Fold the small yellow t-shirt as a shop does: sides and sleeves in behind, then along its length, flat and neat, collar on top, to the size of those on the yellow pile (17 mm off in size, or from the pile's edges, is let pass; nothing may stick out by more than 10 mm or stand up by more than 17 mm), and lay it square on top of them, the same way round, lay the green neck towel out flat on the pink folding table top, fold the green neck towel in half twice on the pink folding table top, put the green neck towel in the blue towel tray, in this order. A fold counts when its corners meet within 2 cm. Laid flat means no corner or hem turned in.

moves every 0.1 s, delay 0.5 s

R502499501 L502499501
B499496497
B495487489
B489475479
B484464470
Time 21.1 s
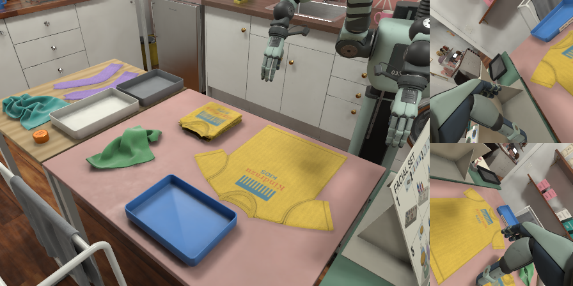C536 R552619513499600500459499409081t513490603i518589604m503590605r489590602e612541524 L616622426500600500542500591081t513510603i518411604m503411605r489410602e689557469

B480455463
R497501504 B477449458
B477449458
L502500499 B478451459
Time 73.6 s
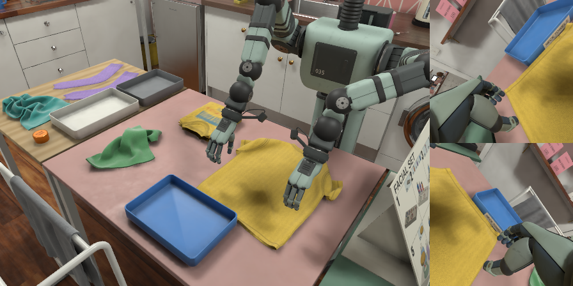C536 R508658451499600500437499423044t513511605i518567606m504568605r490569602e543559516 L554659406500600500563500577043t513489605i517432605m504434605r489433602e631579434

Rt500501500i500499500m500499500 L501499502t499506501i500498501m500498501
Rt500496501i500504501m500501501 L501499502m500499500
Ri500506501
hold
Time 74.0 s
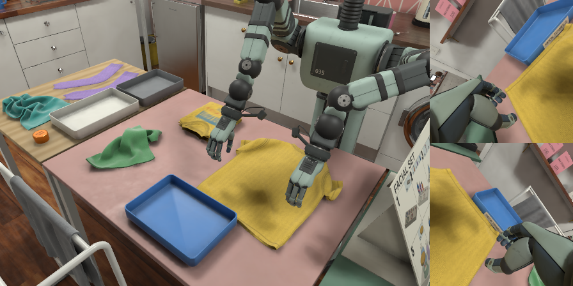C536 R507658451500600500436500423036t513515604i517563605m504564605r490564602e543559516 L554659406500600501563499577029t513479604i517438605m504438605r490436602e631579434

Rt500498500
hold
hold
Lt501503501i500496501m500504498r500502499
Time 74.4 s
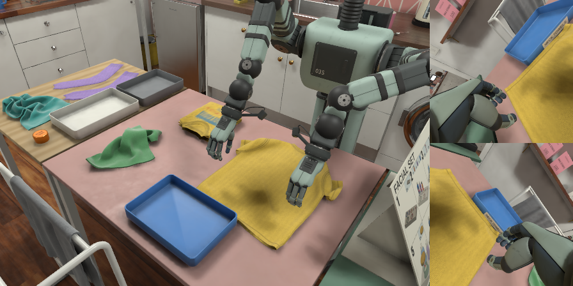C536 R507658451500600500436500423033t513517605i518563605m504563605r490564602e543559516 L555658406500600501563499577035t512485605i517437606m504437605r490436602e631579434

Lt500511501i498487501m500517488r500514494
Lt500519500i496480500m501523474r501527478
Lt500522498i496479497m502521463r502528463
Lm501510473r501516461
Lm501504486
Lm500502494r501500489
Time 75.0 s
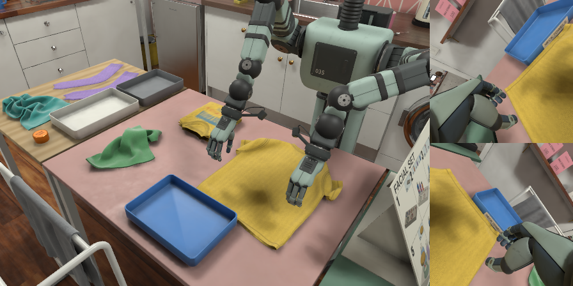C536 R507658451500600500437500423036t513515605i518564605m504564606r490564602e543559516 L555658406500600501563499577038t512487605i517434606m504439604r490437602e631579434

Lm500501496
Lr500500499
Rt500497501i500504501m500497498r500499500 Lr500500499
Rt500490501i498512501m500485489r500488495
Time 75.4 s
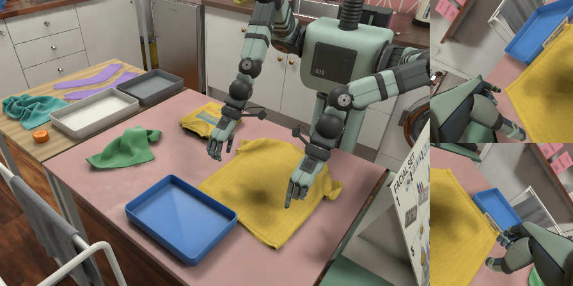C536 R507658451500600500437500423036t513515605i518564605m504564606r490564602e543559516 L555658406500600501563499577060t512509604i513411604m505463567r491466559e631579434

Rt500481500i496520500m501475473r501473479
Rt500478498i495521498m501478465r502471463
Ri497514497m501487472r501483464
Rt500491498m501498485r501494476
Rm501498494r501500488
